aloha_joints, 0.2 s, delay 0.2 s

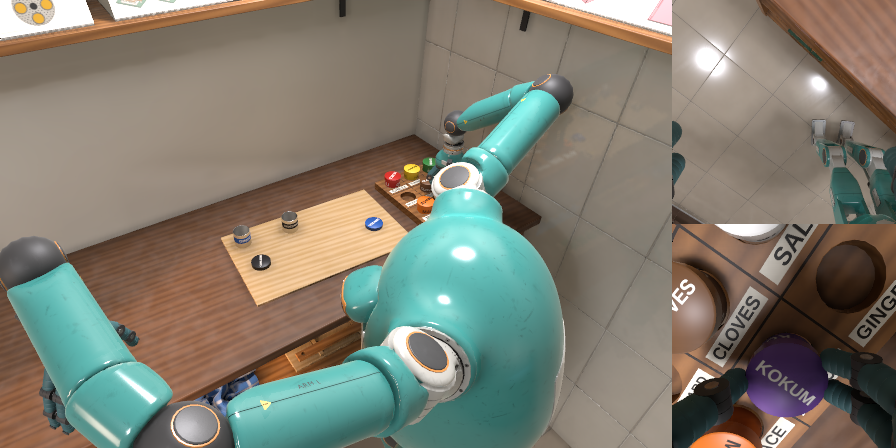R joints 76 141 -114 110 -72 53 -27, 91 -634 64, 0 0 -100, -100 -1 0, 46, tips 0 -31 145, 12 31 146, -12 32 146. L joints 119 82 -97 86 -65 97 -63, 460 368 312, 0 0 -100, 0 -100 0, 126, tips 0 75 145, 12 -74 147, -12 -74 147. Torso joints 487. Base. Camera -21 614 938, 28 -72 -64, -94 -35 -1
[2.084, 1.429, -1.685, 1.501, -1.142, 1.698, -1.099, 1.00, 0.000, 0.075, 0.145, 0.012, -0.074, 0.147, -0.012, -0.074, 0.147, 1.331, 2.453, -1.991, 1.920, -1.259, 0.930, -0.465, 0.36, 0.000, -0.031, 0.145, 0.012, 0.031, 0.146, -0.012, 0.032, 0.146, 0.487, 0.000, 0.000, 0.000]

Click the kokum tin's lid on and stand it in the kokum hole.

[2.085, 1.430, -1.685, 1.502, -1.142, 1.698, -1.099, 1.00, 0.000, 0.075, 0.145, 0.012, -0.074, 0.147, -0.012, -0.074, 0.147, 1.320, 2.471, -1.949, 1.939, -1.254, 0.960, -0.454, 0.44, 0.000, -0.038, 0.145, 0.012, 0.038, 0.147, -0.012, 0.040, 0.147, 0.487, 0.000, 0.000, 0.000]
